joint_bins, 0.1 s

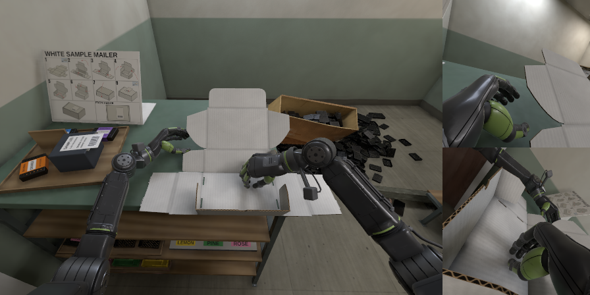R joints 38 33 -34 101 77 -72 -46, 477 -86 869, 18 17 -97, 11 97 20, 7, tips 15 37 123, 21 58 126, 4 58 125, -13 59 122, -28 60 109. L joints 30 14 -3 72 83 -44 -10, 646 140 895, 27 -88 -39, -92 -12 -37, 49, tips 15 -15 124, 21 -79 125, 4 -79 125, -12 -80 122, -28 -82 109. Torso joints 383. Base. Head 1 42. Camera 103 2 1359, 74 2 -67, 2 -100 0

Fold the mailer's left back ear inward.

128 128 128 128 128 128 128 47 128 128 128 128 128 128 128 128 128 128 128 128 128 128 128 130 129 127 125 139 125 109 206 128 130 128 128 126 128 128 126 128 128 126 128 128 127 128 128 128 128 128 128 128
